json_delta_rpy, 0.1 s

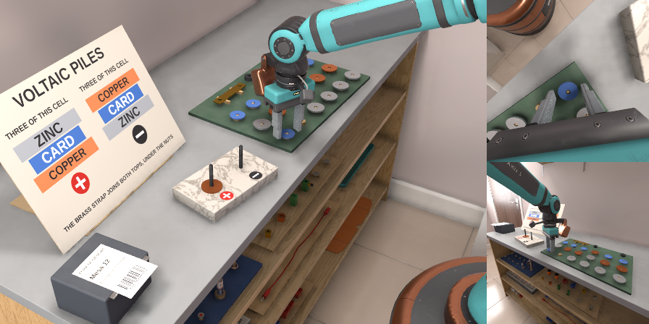R 600 194 31, 0 0 -100, 14 99 0, 49. Camera -182 1039 775, 60 -54 -59, -67 -75 1

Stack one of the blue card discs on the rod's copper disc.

{"arm": {"position": {"x": -0.1, "y": 0.3, "z": -0.1}, "grip": 0.08}}
